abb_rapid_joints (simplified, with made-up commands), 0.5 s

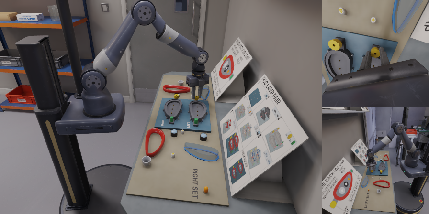R joints -8 46 77 0 57 -99, 566 67 61, 1 0 -100, 96 28 1, 26. Torso joints 542. Base. Camera 307 -953 625, 6 85 -52, 100 -7 -1
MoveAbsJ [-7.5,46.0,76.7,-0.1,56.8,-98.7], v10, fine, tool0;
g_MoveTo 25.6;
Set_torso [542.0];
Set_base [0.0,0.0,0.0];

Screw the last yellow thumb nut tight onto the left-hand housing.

MoveAbsJ [-7.4,46.0,76.7,0.3,56.8,-35.7], v10, fine, tool0;
g_MoveTo 16.8;
